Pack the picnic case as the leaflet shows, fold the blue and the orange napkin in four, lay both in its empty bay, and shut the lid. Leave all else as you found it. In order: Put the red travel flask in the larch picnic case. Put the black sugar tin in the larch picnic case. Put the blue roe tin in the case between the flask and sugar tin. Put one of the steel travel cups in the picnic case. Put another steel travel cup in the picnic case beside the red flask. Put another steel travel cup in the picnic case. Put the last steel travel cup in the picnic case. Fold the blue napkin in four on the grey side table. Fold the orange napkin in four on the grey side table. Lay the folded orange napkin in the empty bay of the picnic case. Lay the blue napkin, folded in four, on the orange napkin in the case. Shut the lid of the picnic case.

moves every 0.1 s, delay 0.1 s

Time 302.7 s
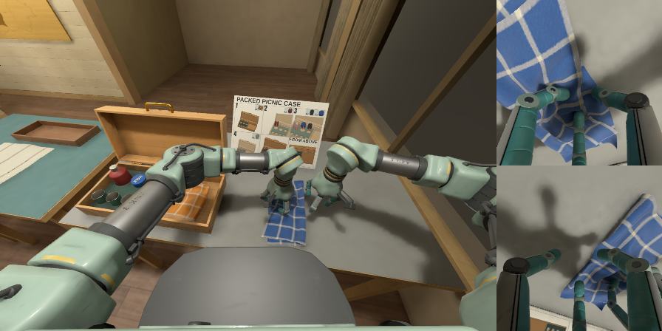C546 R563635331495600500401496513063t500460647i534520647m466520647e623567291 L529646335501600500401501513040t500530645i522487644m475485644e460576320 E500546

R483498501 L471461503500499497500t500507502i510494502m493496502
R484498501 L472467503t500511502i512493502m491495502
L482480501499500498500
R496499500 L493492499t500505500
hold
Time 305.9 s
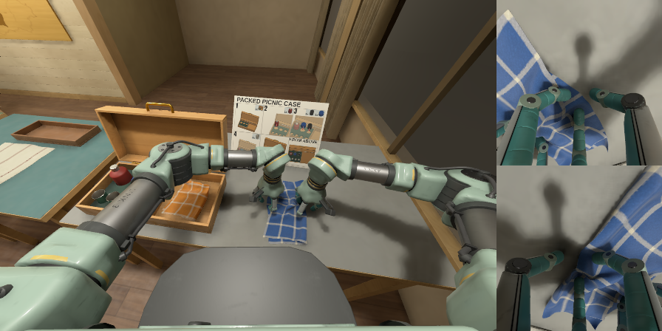C546 R554646332498600501401498515045t500466645i525514644m476514644e615574298 L521646338501600500404501530029t500525644i519489644m482489644e453575322 E500546

Rt500508499i495497499m505497499 L502503497t500494500i496502499m504502499
R497503499t500505500i498499500m501499500 Lt500497500i500500501m500501500
R496503499t500507499i496497499m504498499 L502503497t500495499i497502499m503502499
Rt500504500i499499500m501500500 Lt500498500i499501500m501501500
R496503499t500506499i496498499m504498499 L502503497t500496500i496502499m503502499
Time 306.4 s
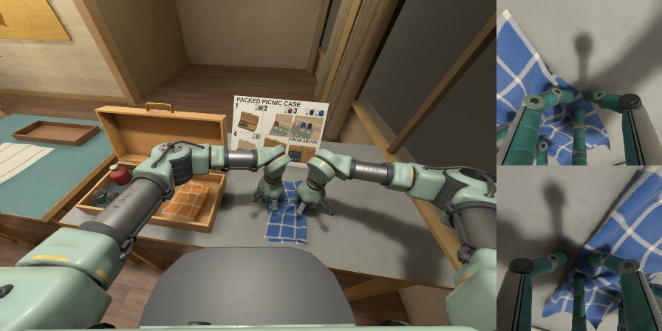C546 R554646332498600501401498515034t500471644i520512644m480511644e615575298 L521646338502600500405502530022t500521644i516491643m485491643e453575322 E500546

Rt500503501i499500501m501500501 Lt500499501i500500501m500500501
R496503499t500505500i497498500m503498500 Lt500497500i497502499m503501499
Rt500503501i500500501m500500501 L501503498t500496500i497502499m504502499
R496503499t500506500i496498499m504498499 L502503498i496502499
Rt500504500i499500500m501499500 L502503498i497502499m503502499
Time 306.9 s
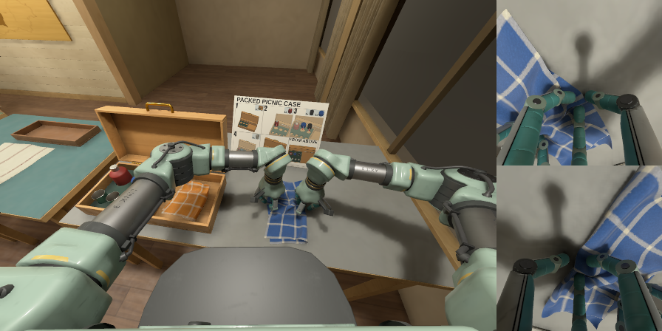C546 R553646332498600501401498515029t500474644i518510644m483510644e615575298 L522646338502600500405502530016t500518643i513493643m487493643e453575322 E500546

R496503500t500506499i496498498m504498498 Lt500497500i497501499m503502499
Rt500503500i499499500m501499500 L501503498i498501499
R496503500t500505500i496498499m504498499 L501503497m502501500
Rt500501501i500500501m500500501 Lt500498500i498501500
R497503499t500504500i497498499m503498499 L502503497
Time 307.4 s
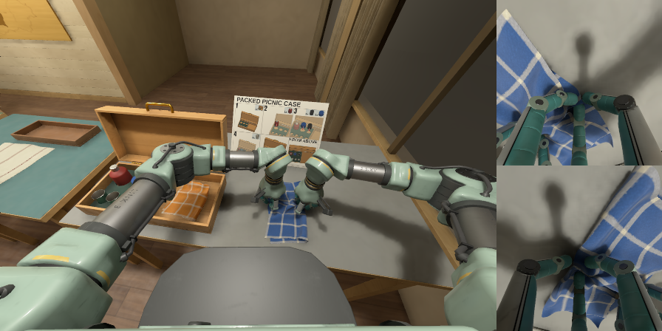C546 R552646333498600501401498515021t500479644i515509643m485508643e614575299 L522647338502600500405502530008t500514643i510494642m491495642e454575322 E500546

R497503499t500501501i499500501m501500501 Lm502501500
Rt500504500i496498499m503498499 Lt500498500i498501499
R496503499t500504500i496498499m504498499 L501503498
Rt500505499i496497498m504498498 L501503498t500497500i498501499m502502499
Ri496498499m504498499 L502503498
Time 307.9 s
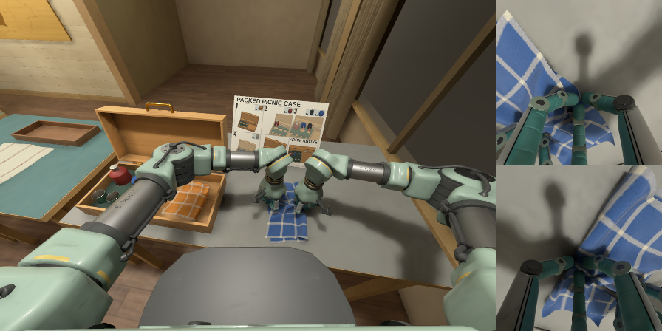C546 R552646333498600501401498515013t500483644i512507643m489506643e614575299 L523647338502600500405502530007t500514643i509495642m491495643e454575322 E500546

R497502499t500503500i497498499
R497502499i497498499 L502503497i498502500m503502499
R497502499t500503500m502499500 Lt500497500
R497502499t500503500i497498499m503499499
Rm503498499 L501503498i497501499
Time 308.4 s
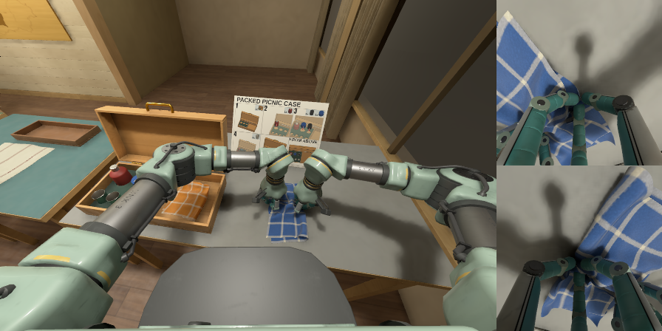C546 R551646333498600501401498515008t500485644i509506643m491505642e613575299 L523646337502600500405502530006t500513644i509495643m491495643e455575322 E500546

Rt500503500i497498499 Lt500496499m504502498
Rt500504499m503498499 Li497502499
R498503499i496498498
hold
Ri496497498m504498498
R498500499 L500500498i496502499m504503498
R498494499 L500495498
R498487499 L500488498
R498480499 L500481498t500496499i496502498
